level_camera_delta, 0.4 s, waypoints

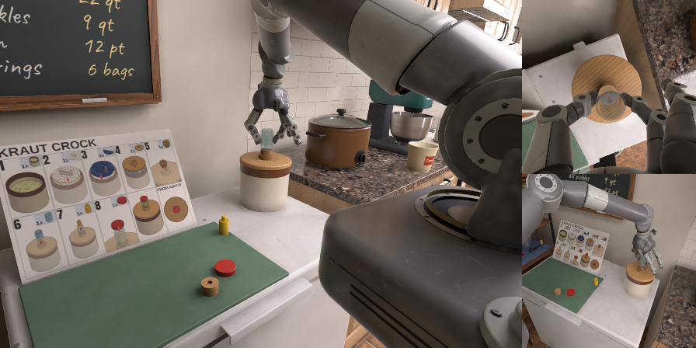R 32 239 1030, -3 97 25, 95 -5 30, 34, tips 0 -30 175, 30 95 176, 0 28 177, -30 100 175. Camera 472, 2 34 94, 100 -5 0

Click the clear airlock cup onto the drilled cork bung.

R500518499500500500485t500531487i500500500m500453476r500500500
